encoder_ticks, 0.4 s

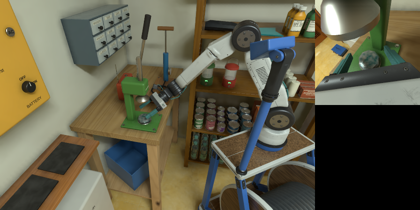R joints -48 27 114 108 40 42, 584 564 973, -3 88 -47, 100 3 1, 94. Camera -244 787 1617, 77 -28 -58, -36 -93 -3
1499,2351,3349,3282,2501,2527,94

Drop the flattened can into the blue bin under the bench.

1489,2384,3352,3336,2490,2481,94
